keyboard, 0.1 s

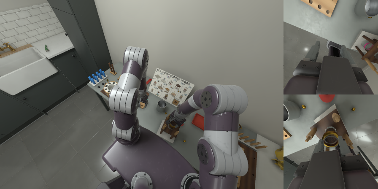R 242 724 250, 0 100 -1, 62 0 -78, 49. L -2 719 411, 0 100 1, 92 0 -40, 70. Base. Head 39 54. Camera 965, 0 82 58, 100 0 0

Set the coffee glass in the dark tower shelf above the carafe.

R> f7 w1 x3
